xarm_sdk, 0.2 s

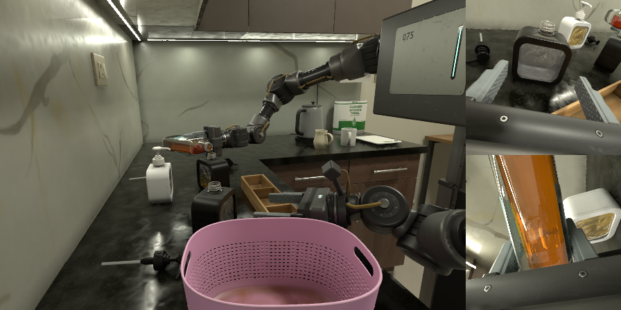R 706 -320 144, 90 43 -2, -3 3 -100, 54. L 526 92 90, 85 -51 -14, -52 -86 0, 90. Camera 651 585 331, -11 -96 -25, -99 12 -3
right.set_servo_cartesian([705.6, -320.1, 144.4, -90.9, 2.1, -64.7])
right.set_gripper_position(416)
left.set_servo_cartesian([526.3, 92.3, 89.7, -179.1, -82.1, -31.9])
left.set_gripper_position(698)

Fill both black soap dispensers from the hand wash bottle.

right.set_servo_cartesian([704.9, -319.9, 147.1, -90.8, 1.4, -64.7])
right.set_gripper_position(338)
left.set_servo_cartesian([525.7, 92.5, 90.1, -179.1, -82.1, -31.9])
